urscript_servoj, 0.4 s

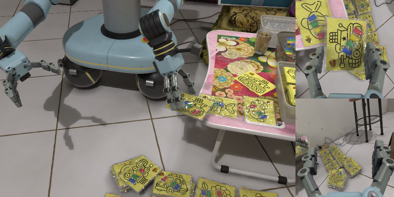R joints 30 -3 82 86 -58 100, 612 -27 392, 51 85 -7, 82 -52 -24, 104. L joints 14 -3 112 -32 -82 -109, 468 340 302, 27 49 -83, 94 -33 11, 81. Torso joints 18. Camera 1100 376 832, -74 -18 -65, -23 97 0
servoj([0.5153, -0.0438, 1.4281, 1.5027, -1.0191, 1.7380]) # right
rq_move(0) # right
servoj([0.2445, -0.0515, 1.9603, -0.5614, -1.4282, -1.8981]) # left
rq_move(57) # left
set_torso([0.018])

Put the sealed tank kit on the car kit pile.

servoj([0.5159, -0.0434, 1.4264, 1.5049, -1.0202, 1.7364]) # right
servoj([0.4074, -0.0786, 1.6196, -0.5620, -1.1800, -1.9353]) # left
rq_move(98) # left
